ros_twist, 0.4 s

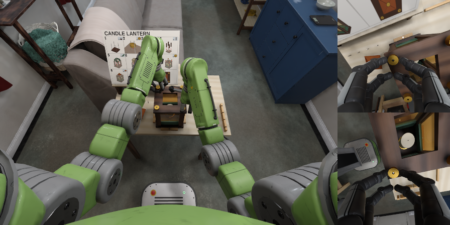R 493 -90 1015, -1 0 -100, 98 -22 -1, 24, tips 19 -20 147, 18 20 147, -18 8 143, -18 -9 143. L 614 61 1016, 0 0 -100, -37 -93 0, 25, tips 19 19 146, 18 -22 147, -18 -9 143, -18 8 142. Base. Camera 102 0 1646, 50 0 -87, 0 -100 0

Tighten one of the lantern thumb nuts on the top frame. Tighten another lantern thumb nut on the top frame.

right_twist: {linear: {x: 0.034, y: 0.006, z: 0.002}, angular: {x: 0.02, y: 0.01, z: 1.88}}
right_gripper: {position: 0.031}
right_thumb: {thumb_x: 0.000, thumb_y: -0.005, thumb_z: 0.000}
right_index: {index_x: 0.000, index_y: 0.009, index_z: 0.000}
right_middle: {middle_x: 0.000, middle_y: 0.032, middle_z: 0.008}
right_ring: {ring_x: 0.000, ring_y: -0.028, ring_z: 0.008}
left_twist: {linear: {x: 0.005, y: -0.039, z: -0.001}, angular: {x: 0.00, y: 0.00, z: 2.17}}
left_gripper: {position: 0.031}
left_thumb: {thumb_x: 0.000, thumb_y: 0.008, thumb_z: 0.000}
left_index: {index_x: 0.000, index_y: -0.002, index_z: 0.000}
left_middle: {middle_x: 0.000, middle_y: -0.028, middle_z: 0.008}
left_ring: {ring_x: 0.000, ring_y: 0.031, ring_z: 0.008}
cmd_vel: {linear: {x: 0.000, y: 0.000}, angular: {z: 0.000}}
